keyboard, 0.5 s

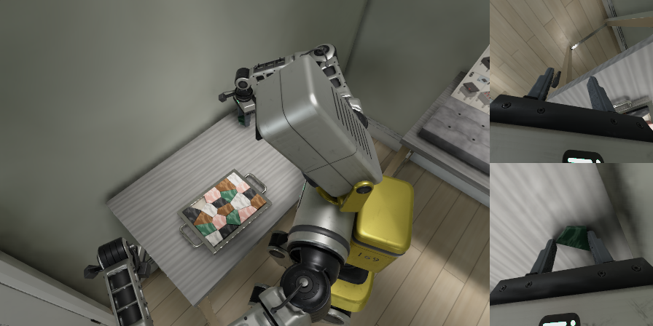R -2 943 896, 0 100 0, -42 0 91, 54. L -285 884 227, 0 100 0, 3 0 100, 59. Base. Camera 1766, 0 82 58, 100 0 0

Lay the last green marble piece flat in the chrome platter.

R> a1 r22 s3 q1 x10
